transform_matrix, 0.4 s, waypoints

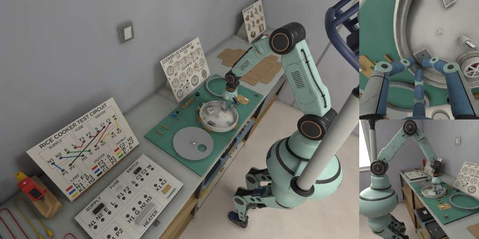R 426 -130 54, 1 -11 -99, 89 46 -4, 17, tips 0 -18 146, 13 8 145, -14 8 145. Base. Camera 99 832 967, 39 -54 -74, -79 -62 4
matrix: -0.460 0.888 0.008 0.426 0.882 0.457 -0.113 -0.130 -0.104 -0.045 -0.994 0.054; gripper: 0.017; thumb: 0.000 -0.018 0.146; index: 0.013 0.008 0.145; middle: -0.014 0.008 0.145
base: 0.000 0.000 0.000

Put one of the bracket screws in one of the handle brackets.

matrix: -0.460 0.888 -0.002 0.426 0.888 0.460 0.000 -0.129 0.001 -0.002 -1.000 0.092; gripper: 0.024; thumb: 0.000 -0.020 0.147; index: 0.018 0.010 0.147; middle: -0.018 0.010 0.147
